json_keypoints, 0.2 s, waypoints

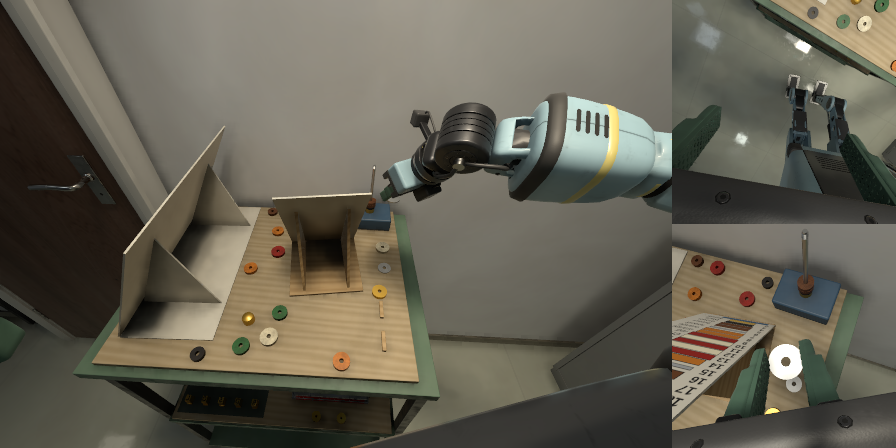R 565 -229 223, 57 16 -81, 27 -96 0, 28. L 260 240 388, 0 0 -100, 0 -100 0, 110. Base. Head -12 43. Camera 138 -17 562, 72 -15 -68, -21 -98 0
{"right": {"points": [497.4, -247.4, 320.4, 559.0, -205.3, 223.4, 572.0, -251.9, 223.5]}, "left": {"points": [259.8, 239.6, 508.3, 259.8, 174.6, 388.3, 259.9, 304.6, 388.3]}, "base": [0.0, 0.0, 0.000], "head": [-0.207, 0.747]}

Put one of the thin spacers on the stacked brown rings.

{"right": {"points": [636.7, -239.4, 324.3, 700.7, -214.0, 223.3, 702.8, -259.6, 223.5]}, "left": {"points": [259.5, 240.9, 508.8, 259.8, 175.8, 388.9, 259.6, 305.8, 388.8]}, "base": [0.1, 0.1, 0.000]}
